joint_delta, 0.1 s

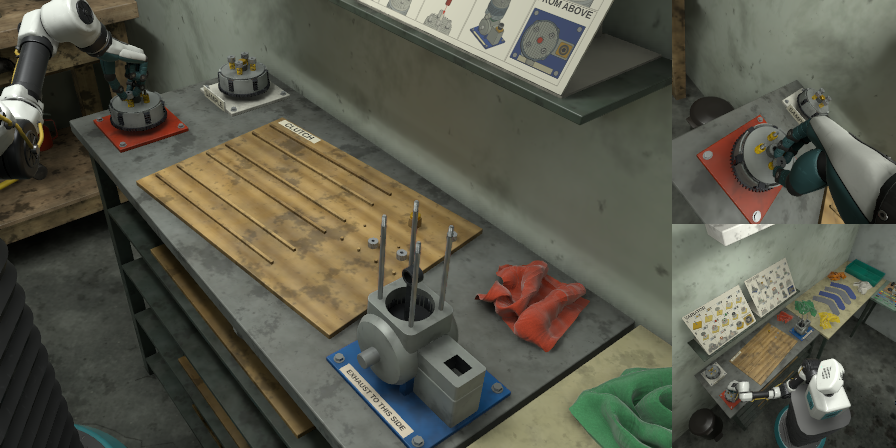R joints 21 -3 90 -24 -81 36, 537 -273 100, 0 1 -100, 79 -62 0, 9, tips 14 34 124, 24 58 125, 6 59 125, -10 43 56, -22 42 51. Torso joints 449. Base. Camera -788 -652 759, 79 -4 -61, -5 -100 0

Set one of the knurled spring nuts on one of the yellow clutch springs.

R564460373341411788491t502509497i499495498m500496498r500500500l500500500 B500500500
